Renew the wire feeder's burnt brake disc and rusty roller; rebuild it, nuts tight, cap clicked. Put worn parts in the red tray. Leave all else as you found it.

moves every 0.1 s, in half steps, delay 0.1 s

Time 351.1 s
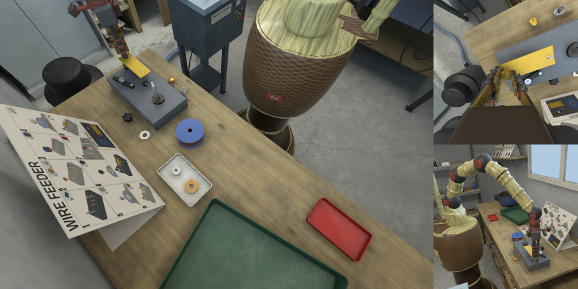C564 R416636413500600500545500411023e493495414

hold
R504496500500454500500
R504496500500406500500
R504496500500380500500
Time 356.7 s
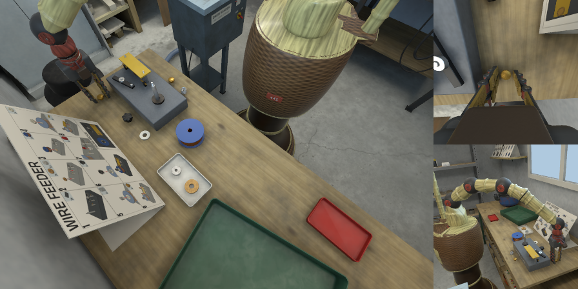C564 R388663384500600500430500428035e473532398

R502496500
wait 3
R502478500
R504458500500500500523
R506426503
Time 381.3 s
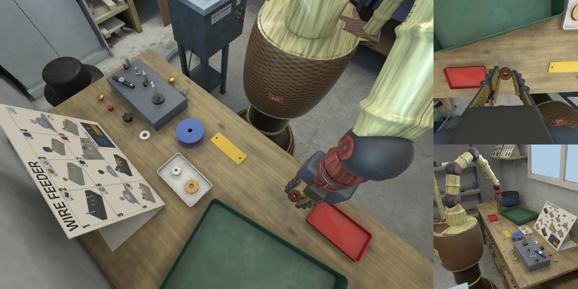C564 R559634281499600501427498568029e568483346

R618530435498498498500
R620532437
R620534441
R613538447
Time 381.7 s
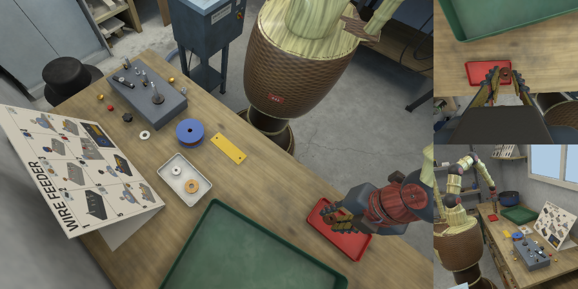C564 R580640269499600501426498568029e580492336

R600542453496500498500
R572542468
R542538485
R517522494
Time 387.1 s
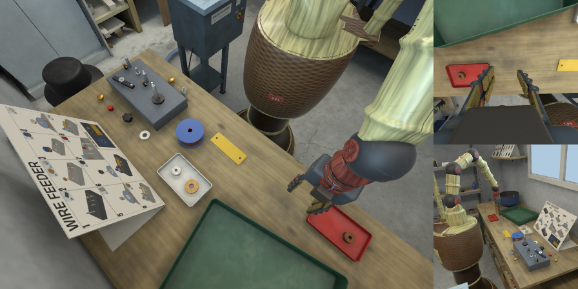C564 R559637284501600499427501568056e567483347

R382464583
R383466585502502502500
R383466585
R383468585
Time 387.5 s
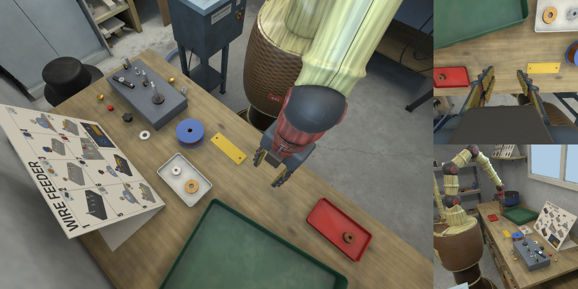C564 R535630300501600499427501569056e556476359

R383468587
R385470589
R387470592
R387472592
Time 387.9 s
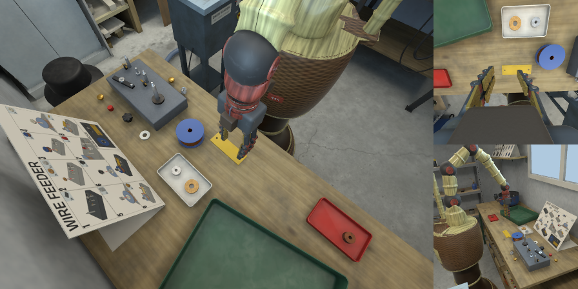C564 R516625314501600499427502569056e548471371

R389474594
R389476594504502502500
R390478596
R390482598
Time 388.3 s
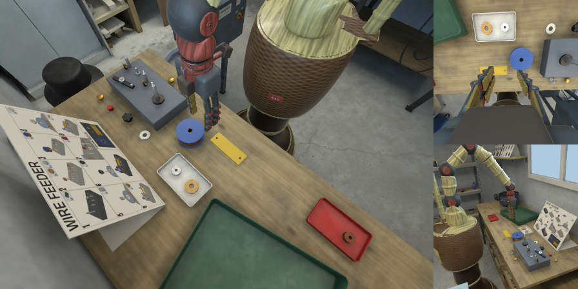C564 R491619335501600499428502569056e540469381

R392486600
R392492600
R396498599
R400510595
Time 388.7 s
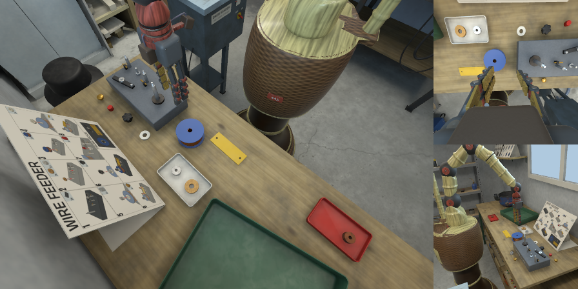C564 R472616352501600499428502569056e531470390

R411522588
R438534563
R466536536
R488524515
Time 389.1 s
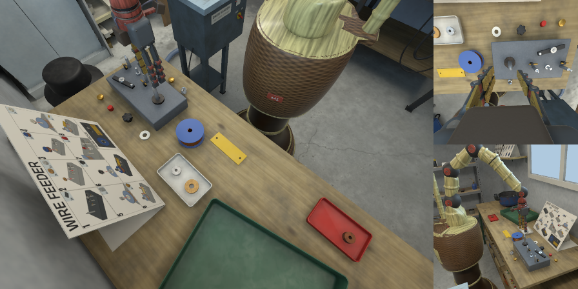C564 R451621371501600499428502569056e519475395

hold
hold
hold
hold
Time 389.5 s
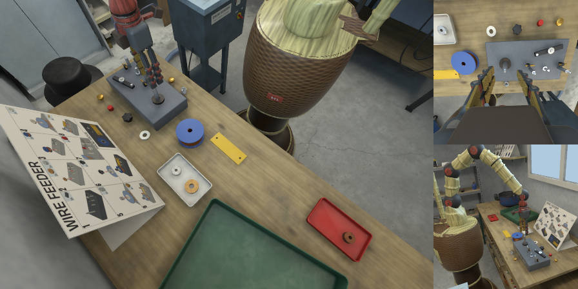C564 R450624373500600500428500569056e517477395

hold
R502498500
R504498498
hold
hold
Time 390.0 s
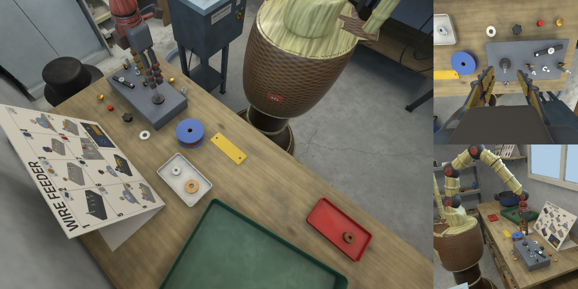C564 R450624373500600500428500569056e517477395

hold
R504516502
R504536500
R504560500
R500568500
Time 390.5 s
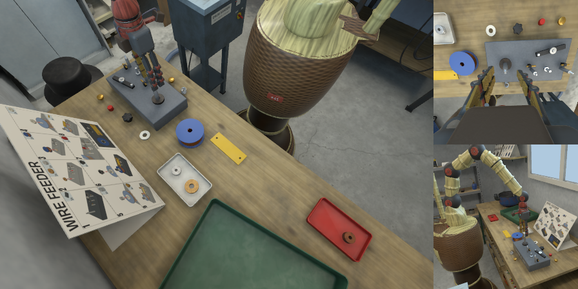C564 R450628373501600500428500569056e515479394

R504576502
R504572502
R502558500
R504544500500500502482
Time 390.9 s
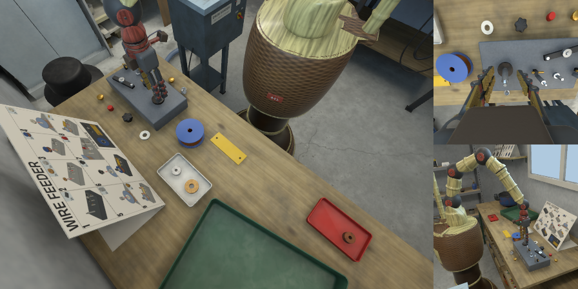C564 R450643373501600500428501569056e507488392

R504522500
hold
R502496500
hold
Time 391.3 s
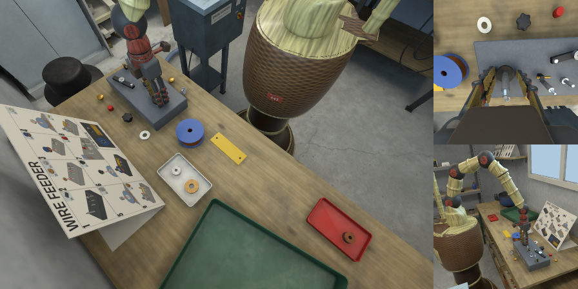C564 R450649373500600500428500569050e504492391

hold
hold
R502498502500500500495
hold
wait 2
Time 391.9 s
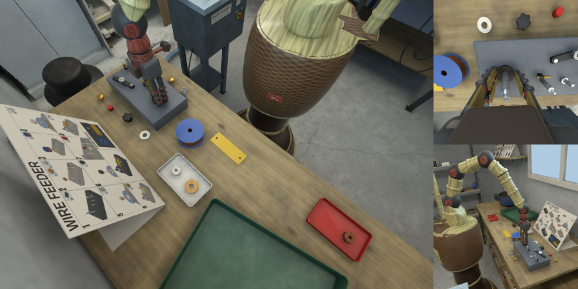C564 R450649373500600500428500569043e504492391

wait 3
R502478500
R502456500
R502426500
R504408500
R504398502
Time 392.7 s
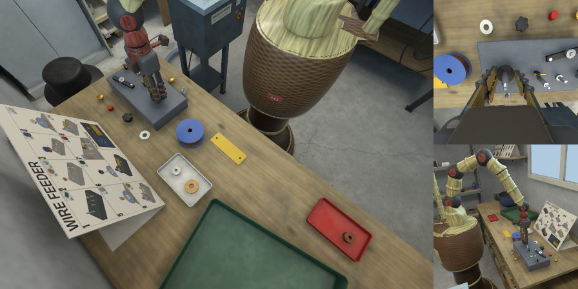C564 R450642373500600500428500569043e508487392

R504402498
R518416484
R537432462
R566452433
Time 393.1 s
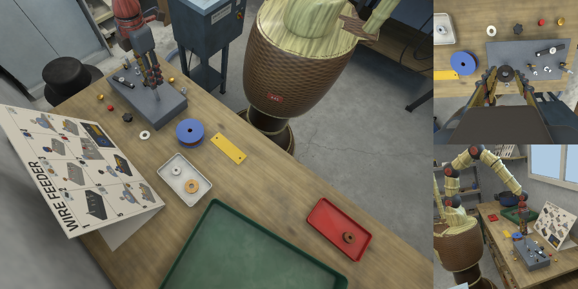C564 R451624372500600500428500569043e518476395

R587468411
R600484401
R604494399
R606504401
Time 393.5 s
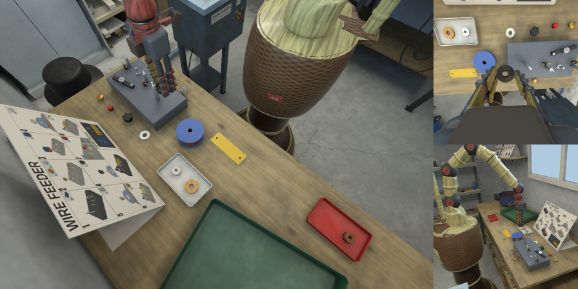C564 R466617356499600501428499569043e530471389

R606508403
R608514406
R611516406
R613518408
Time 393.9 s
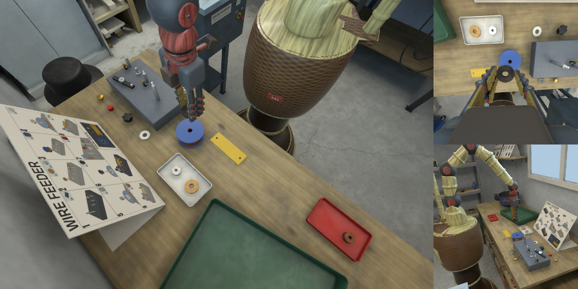C564 R484618338499600501428498569043e538470381

R613520410496498498500
R613522414
R615524415
R616524417
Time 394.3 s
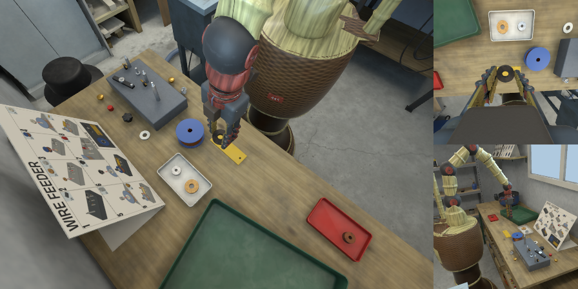C564 R509623318499600501427498569043e547472371

R616528419
R618528423
R617530425
R619530427
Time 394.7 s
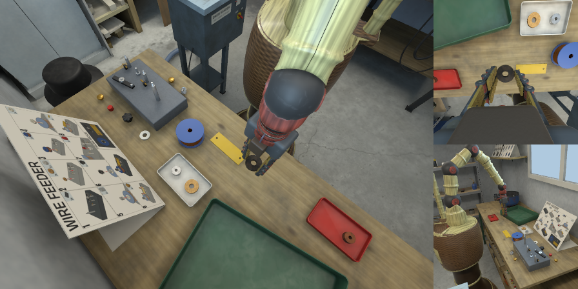C564 R532629301499600501427498569043e556476360

R619532427
R621534431
R620536433
R622538438496498498500
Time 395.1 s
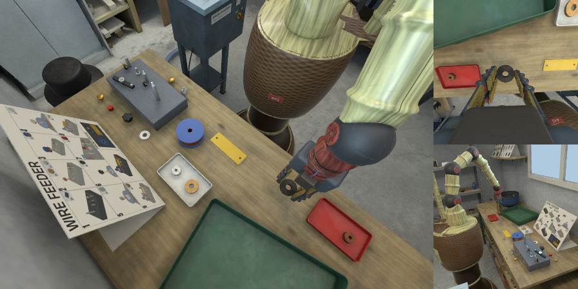C564 R556636286499600501427498569043e566482348

R620540439
R613546445
R602550451498500496500
R572552468
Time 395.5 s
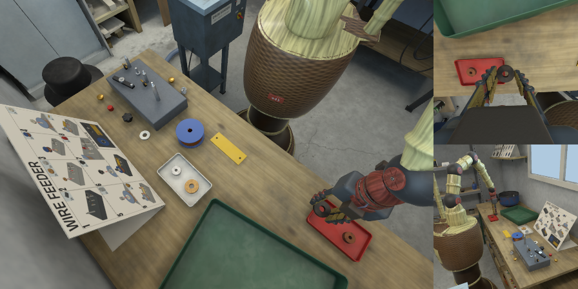C564 R580644274498600501427498568043e579491338

R540544482
R515526494
hold
hold
